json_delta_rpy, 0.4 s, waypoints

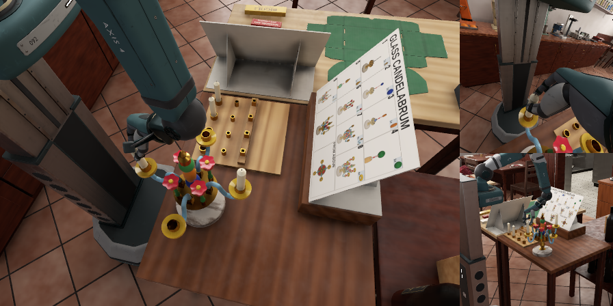R 312 -108 264, -35 -30 -89, -68 73 1, 6, tips 15 33 124, 16 63 125, 7 45 63. Base. Camera 624 -380 799, -15 50 -86, 98 21 -5

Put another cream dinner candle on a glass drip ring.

{"arm": {"position": {"x": 0.1, "y": -0.1, "z": 0.2}, "rotation": {"roll": 0.0, "pitch": -0.1, "yaw": 0.0}, "grip": 0.20, "thumb": {"thumb_x": -0.2, "thumb_y": -10.4, "thumb_z": -0.1}, "index": {"index_x": -0.1, "index_y": 9.7, "index_z": 0.1}, "middle": {"middle_x": 0.0, "middle_y": -1.0, "middle_z": 5.0}}, "base": {"forward": -0.1, "left": 0.0, "turn_left": 0.0}}
